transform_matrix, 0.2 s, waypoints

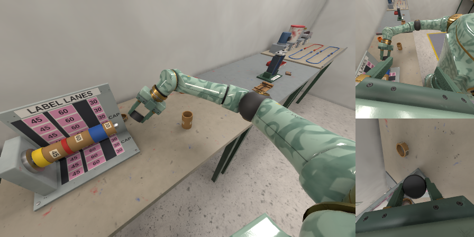R 614 -34 90, 12 72 -68, -35 -61 -71, 53. L 329 170 366, 11 -85 -52, -98 0 -21, 110. Base. Camera 180 -33 449, 67 -29 -68, -40 -92 0
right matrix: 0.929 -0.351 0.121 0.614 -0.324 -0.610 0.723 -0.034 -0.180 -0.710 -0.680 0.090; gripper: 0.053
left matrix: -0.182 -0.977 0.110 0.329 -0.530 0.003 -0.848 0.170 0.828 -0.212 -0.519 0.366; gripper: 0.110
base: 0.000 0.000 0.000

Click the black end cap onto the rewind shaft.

right matrix: 0.891 -0.440 0.108 0.601 -0.338 -0.487 0.805 -0.023 -0.302 -0.754 -0.583 0.098; gripper: 0.042
left matrix: -0.182 -0.977 0.110 0.329 -0.531 0.003 -0.848 0.170 0.828 -0.213 -0.519 0.366
